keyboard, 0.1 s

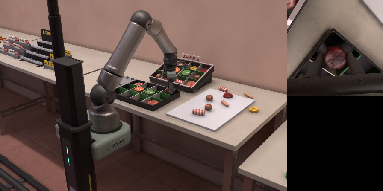R 135 714 1757, 0 100 -1, 8 -1 -100, 50. Base. Camera 762, -1 39 92, 100 3 0

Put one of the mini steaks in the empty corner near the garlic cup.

> f8 x1
